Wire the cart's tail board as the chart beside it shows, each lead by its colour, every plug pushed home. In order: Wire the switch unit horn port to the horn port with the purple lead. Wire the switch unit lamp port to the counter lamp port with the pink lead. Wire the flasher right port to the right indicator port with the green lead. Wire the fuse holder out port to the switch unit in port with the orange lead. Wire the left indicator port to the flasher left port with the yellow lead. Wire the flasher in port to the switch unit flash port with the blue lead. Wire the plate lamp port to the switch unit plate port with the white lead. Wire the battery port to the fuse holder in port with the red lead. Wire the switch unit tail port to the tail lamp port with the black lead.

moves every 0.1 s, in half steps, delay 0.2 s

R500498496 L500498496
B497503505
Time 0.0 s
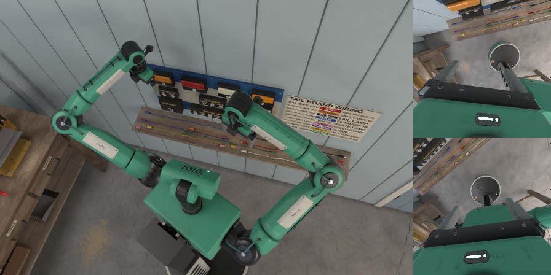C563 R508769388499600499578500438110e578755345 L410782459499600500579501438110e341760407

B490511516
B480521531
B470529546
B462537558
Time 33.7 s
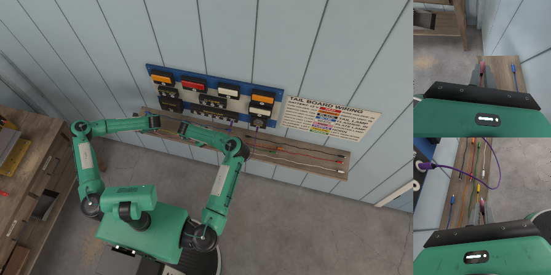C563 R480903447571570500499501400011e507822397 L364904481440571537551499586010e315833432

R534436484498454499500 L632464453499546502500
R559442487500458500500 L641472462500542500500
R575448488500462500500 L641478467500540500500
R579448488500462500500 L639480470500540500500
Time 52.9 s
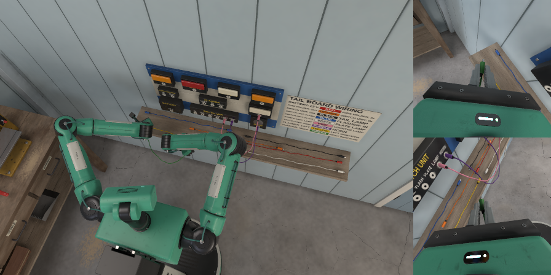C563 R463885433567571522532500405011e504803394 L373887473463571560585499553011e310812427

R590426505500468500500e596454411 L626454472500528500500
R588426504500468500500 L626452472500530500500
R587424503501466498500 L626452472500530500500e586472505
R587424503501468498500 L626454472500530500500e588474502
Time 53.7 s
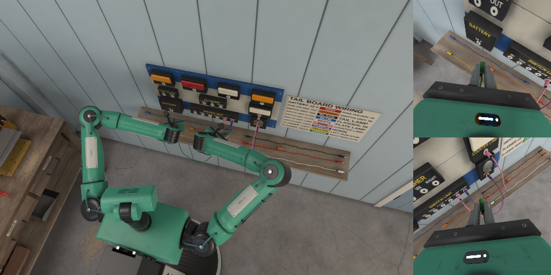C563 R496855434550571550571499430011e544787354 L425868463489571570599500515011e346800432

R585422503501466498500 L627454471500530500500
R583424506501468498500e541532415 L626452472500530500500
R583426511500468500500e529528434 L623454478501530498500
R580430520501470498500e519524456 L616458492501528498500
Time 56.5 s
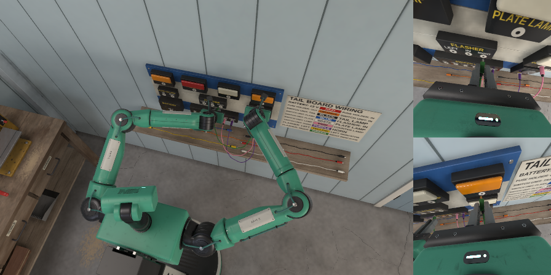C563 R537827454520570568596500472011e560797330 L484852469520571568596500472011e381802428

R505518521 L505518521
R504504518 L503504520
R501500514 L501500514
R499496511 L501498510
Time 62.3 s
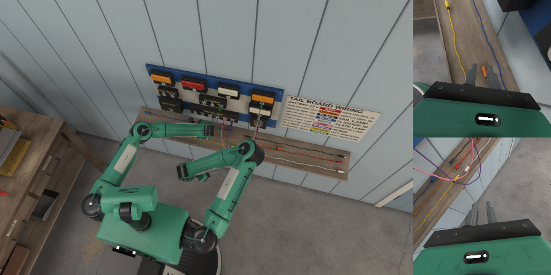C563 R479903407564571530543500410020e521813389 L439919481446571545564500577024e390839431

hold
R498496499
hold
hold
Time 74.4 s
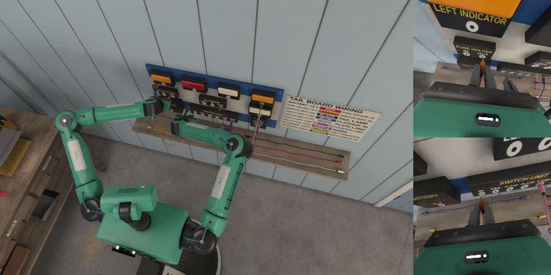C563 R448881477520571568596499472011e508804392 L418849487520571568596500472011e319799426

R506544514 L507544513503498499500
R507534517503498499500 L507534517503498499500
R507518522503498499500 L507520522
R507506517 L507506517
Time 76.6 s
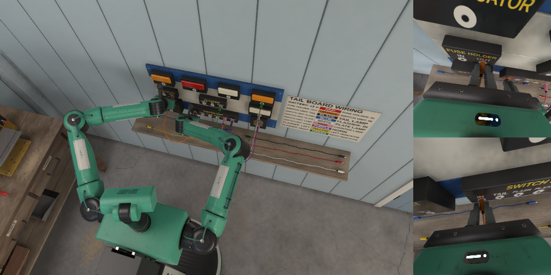C563 R451891486519571568597499474023e506813396 L420860497518570569596501473021e324806430

R498492492502500501500 L498492492
R497486485 L497486485
R495476472 L494476474
R487460448499500502500 L487460452
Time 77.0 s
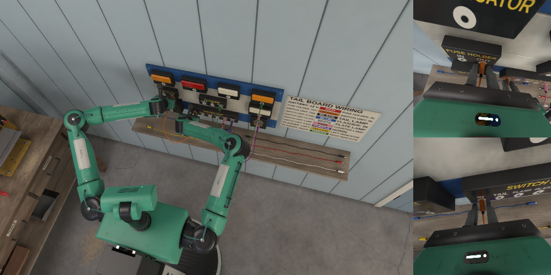C563 R451891486519570569597499474020e506813396 L421860497519570569596500473020e324806430

R480452423496502500500e508454481 L480450435502498501500e475468480
R472462396490506501500e503454481 L476462426500494500500e476470481
R465478375482510504500e501462485 L473480424500492500500
R466492364477512506500e499472488 L472494426500492500500
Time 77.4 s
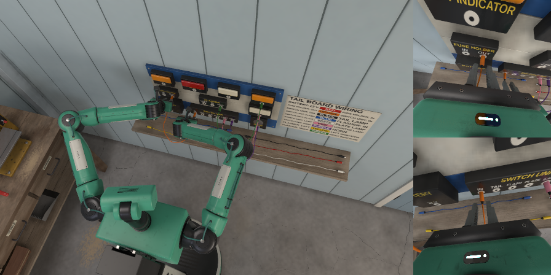C563 R448884476519571568596499473020e509806393 L418853487518570569596501474020e319801427

R466496364477512506500e498476492 L471498428499492502500
R470498361478514504500e494480494 L468504428499490502500
R478504363480518503507e489486499 L461514434500486500512
R506524387487528500500e491500504 L447552455498478499500
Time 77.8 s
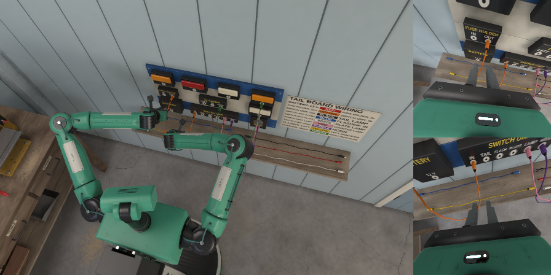C563 R442881452521579557595498467020e509798390 L413850473515569570598500478020e314797423

R536546417493536496500e495514509 L433588482498472499500
R558560456500538496500e499526511 L431610510500470500500
R569562482506538492500e502532513 L432614525500472500500
R572560493507538490500 L435612528500472500500
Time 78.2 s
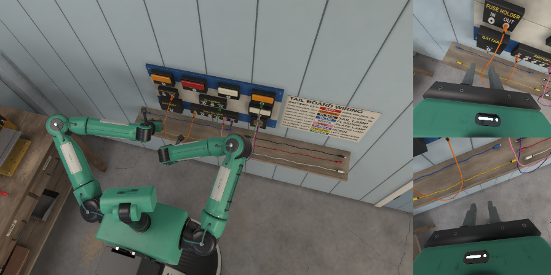C563 R442886425530585543586495450027e507797390 L401861462505570571600500494032e309800422

R571558495509538491500 L436612527500472500500
R573558496510538490500 L436614527500472500500
R574558501510536490500 L437612532500472500500
R577560521510538490500 L442608539500470500500e512558516
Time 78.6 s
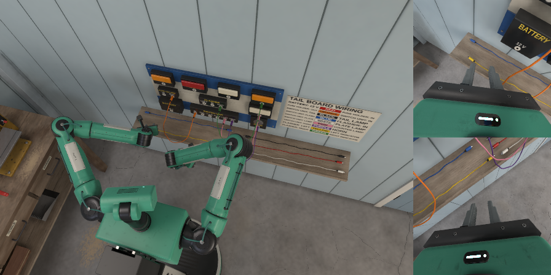C563 R457899423547580537568493427027e508805392 L386886468489570570599500515032e307814425

R579558547511538492500 L452600547500472500500e525550518
R572550577510532494500 L473576554500476500500e531544519
R562538599509526496500 L489552558500480500500e533534518
R549526603506520497500 L501530553500484500500
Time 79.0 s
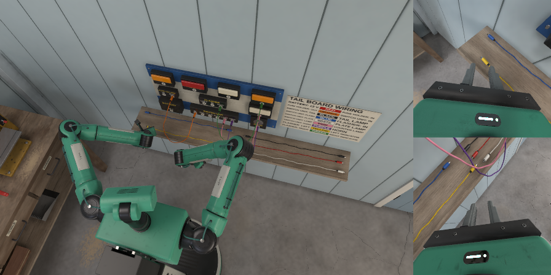C563 R473912428562574527545495411027e510815395 L374910476474570566593500536032e308826428

R538518591505514498500e500558509 L504518543500488500500
R526510566504510500500e501552507 L504510530500492500500
R518506542504506500500e497534505 L504506518500496500500
R505500521e496514503 L503500506
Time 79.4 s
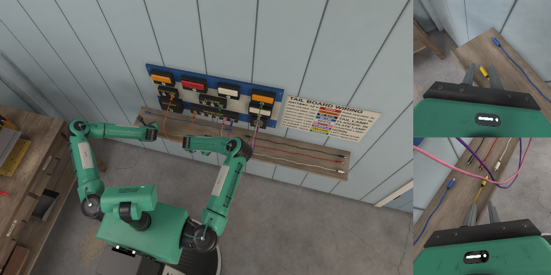C563 R484919449568571520529498404027e509825397 L372919488466571562588500548032e315832432

Re494506503 L502498501
R500498500
R501498498
hold
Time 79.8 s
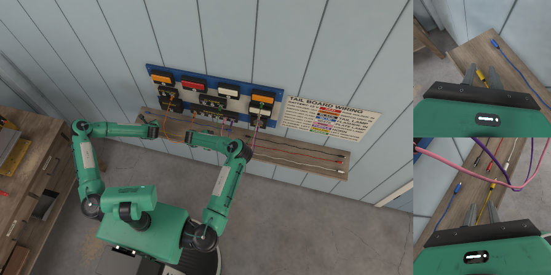C563 R486920455568570519527500404027e509828398 L372920491465571561587500550032e317833433

hold
L501496498
hold
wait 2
L505504491500502500503
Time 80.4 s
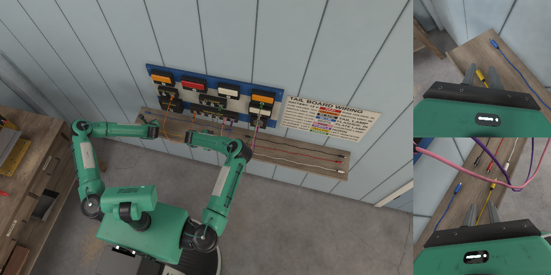C563 R486920455568570519527500404027e509828397 L372920491465571562587500549032e317833433

L509514487
L508520489500502500496
L504520493
L500518496
L501514498
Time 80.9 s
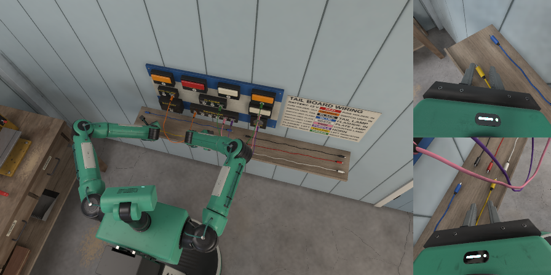C563 R486920455568570519527500404027e509828397 L374923489466571562588500548034e318834433

L501508498
hold
hold
L502498496500500500470
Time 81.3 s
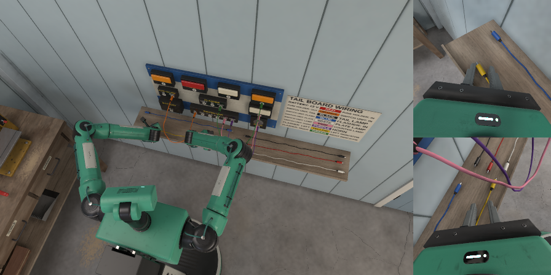C563 R486920455568570519527500404027e509828397 L374926489466571562588500548030e318836433

hold
hold
hold
hold
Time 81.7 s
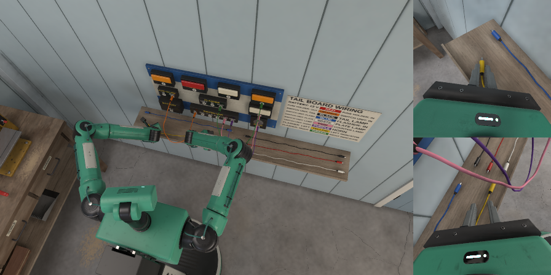C563 R486920455568570519527500404027e509828397 L374926489466571562588500548011e319836433

hold
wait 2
L493482496
L482468499500498500500
L466462520500488500500
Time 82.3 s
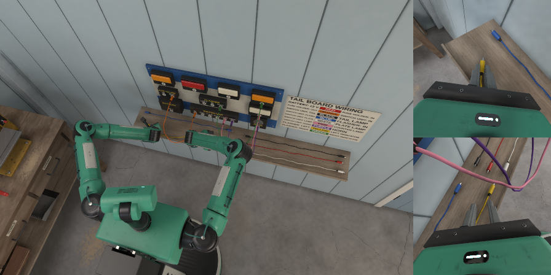C563 R486920455568570519527500404027e509828397 L374926489466571562588500548011e319836433

L454468543500478500500
L449482543500468500500
L452492531502466501500
L463496519502470501500
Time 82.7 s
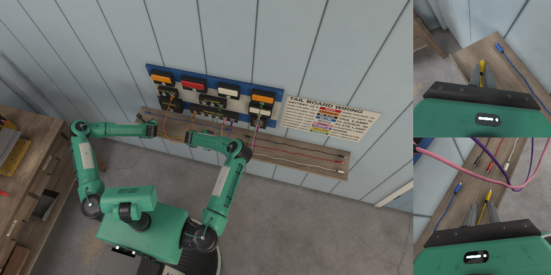C563 R486920455568570519527500404027e509828397 L367920493461571559583500555011e315833432

L475496509502478501500
L487496502
L496498498500496500500
hold
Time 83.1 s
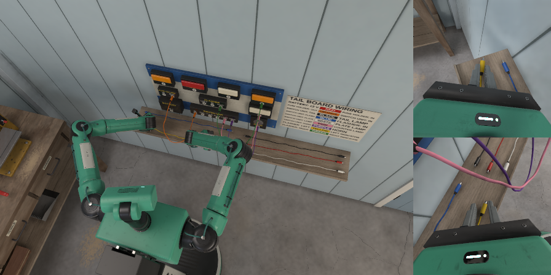C563 R486920455568570519527500404027e509828397 L359919498450571550571500571011e316835432

L501496498500500500500
hold
R501500498500502500497
R496508498499506502500
R491516500499508502500
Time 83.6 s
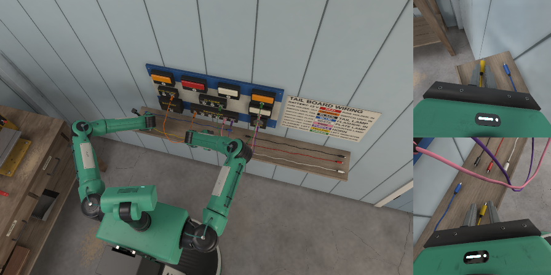C563 R486920455568570519527500404027e509828397 L358919499448571548568500573011e316835432

R493520501500506500500
R498522499
R501518498
R502516496
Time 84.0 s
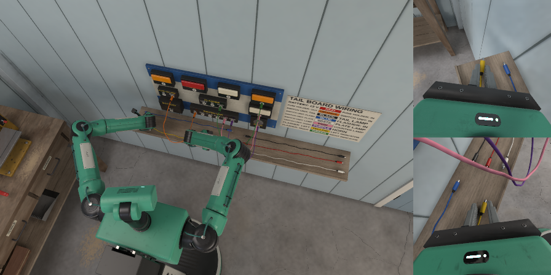C563 R485924456569571516523500403024e507831399 L358919499448571548568500573011e316835432

hold
R501502498
hold
R501498498500500500476
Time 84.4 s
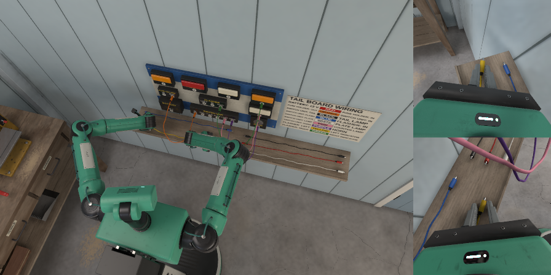C563 R485927455569571516522500403024e506834399 L358919499448571548568500573011e316835432

hold
hold
hold
hold
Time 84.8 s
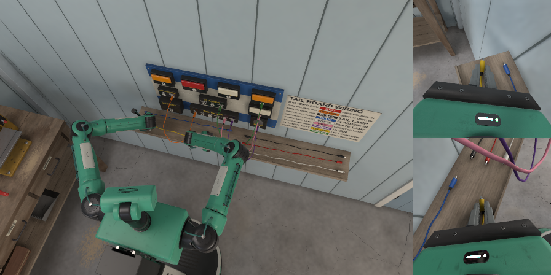C563 R485927456569571516523500403011e506834399 L358919499448571548568500573011e316835432

hold
hold
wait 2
R497484494 L503490495
R490466490 L504478488
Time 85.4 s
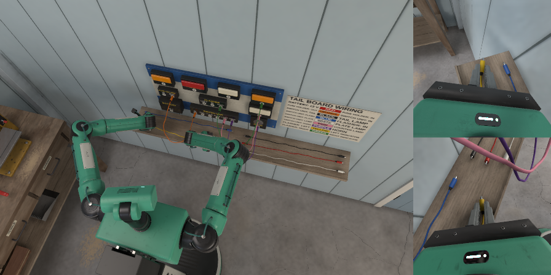C563 R485927456569571516523500403011e506834399 L358919499448571548568500573011e316835432

R481442485500496500500 L504460475500506500500
R476424478499490502500 L504444459500512500500
R468412467497480501500 L503428436500522500500e451456476
R465410452495472502500 L503420418500528500500e438452467
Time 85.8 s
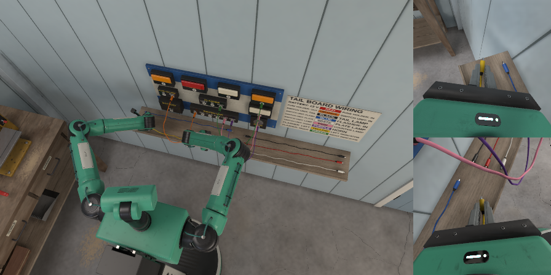C563 R482918454568571517525500403011e507829398 L359914495450571550571500571011e314832431

R458422425488472505500 L500424416499528502500e444456465
R450438403483476507500 L501436423499524502500
R448448395480478507500 L505440428499522502500
R448446399480478507500 L511434433500524500500
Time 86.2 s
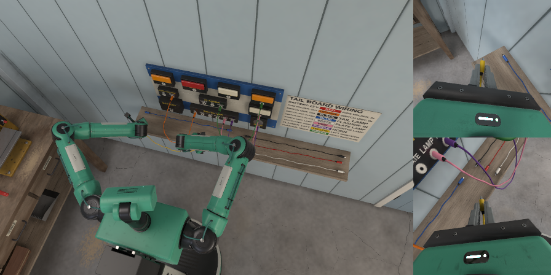C563 R473901441562574526543495410011e512814394 L359898479461571559583500555011e301822424

R454436425486474506500 L529414443500528500500
R463428464493468505500 L548398458499532502500
R477426508501466503500 L566388479499536502500
R492428541508466502500 L577386496499536502500e513446493
